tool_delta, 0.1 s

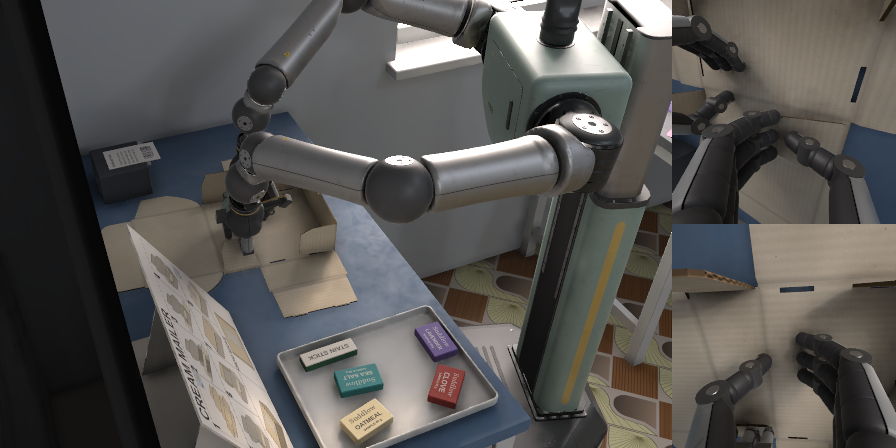R -171 999 1299, -6 100 -2, 93 6 35, 26, tips 0 -22 145, 23 21 147, 0 21 147, -23 22 147. L -179 982 1183, -14 90 42, 29 44 -85, 5, tips 0 10 140, 23 -13 145, 0 -13 145, -23 -13 145. Base. Camera 1820, 1 62 78, 100 -1 0

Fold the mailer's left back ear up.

R500503517501500500508t500499500i500499501m500508503r500517504 L498506511500500500495t500495499i500505499m500505499r500505499 B500500500
